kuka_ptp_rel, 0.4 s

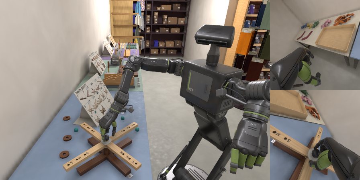R joints 100 27 -122 82 -111 36 -123, 618 -112 141, 1 1 -100, 96 26 1, 27, tips 16 20 124, 17 80 126, 6 43 74, -10 40 66, -21 39 59. L joints 75 78 -43 111 68 -99 48, 441 439 373, 0 -1 -100, -90 -43 0, 38, tips 15 -11 114, 15 -83 115, 6 -43 74, -10 -40 66, -21 -39 59. Torso joints 462. Base. Camera 881 613 772, -46 -78 -42, -87 50 1

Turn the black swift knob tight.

R: PTP_REL {A1 -1.33, A2 -0.85, A3 0.75, A4 -6.18, A5 5.78, A6 -1.38, A7 -7.91}
R: GRIP(23.3)
R: SET_index({index_x -0.5, index_y -4.3, index_z 0.0})
L: PTP_REL {A1 -0.21, A2 0.33, A3 0.00, A4 -0.19, A5 0.16, A6 0.44, A7 -0.25}
L: GRIP(38.1)
SET_base({forward 0.0, left -0.2, turn_left -0.17})
